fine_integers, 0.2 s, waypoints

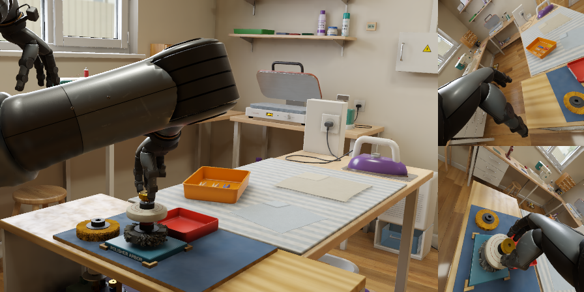R 579 -229 986, -2 -1 -100, 77 64 -2, 44, tips 17 17 123, 26 77 125, 6 77 125, -13 40 66. L 616 74 1193, 0 0 -100, -100 0 0, 96, tips 17 13 122, 29 -106 123, 6 -107 125, -18 -107 121. Camera -351 -669 1291, 94 29 -19, 30 -95 4
57873,-22940,98551,-13329,-28289,238,4408,1670,1652,12340,2628,7692,12461,560,7728,12510,-1314,4048,6604,61557,7405,119257,22211,-22199,-9,9600,1691,1266,12195,2906,-10597,12349,560,-10690,12459,-1799,-10700,12100

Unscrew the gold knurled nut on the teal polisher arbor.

57898,-22796,98632,-17862,-25769,106,4421,1671,1601,12339,2656,7730,12458,560,7735,12506,-1330,4043,6641,61594,7422,119251,22213,-22198,-1,9600,1691,1266,12195,2906,-10597,12349,560,-10690,12459,-1799,-10700,12100
